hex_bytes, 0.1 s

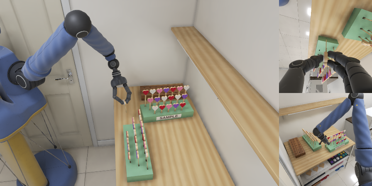R -106 885 1056, 26 85 -46, 93 -9 35, 7, tips 0 -16 176, 15 14 178, -15 14 178. Base. Camera 1119, 0 61 79, 100 0 0

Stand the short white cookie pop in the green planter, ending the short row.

7297A88B58427F8870FFF800800800800800800800800800800800800
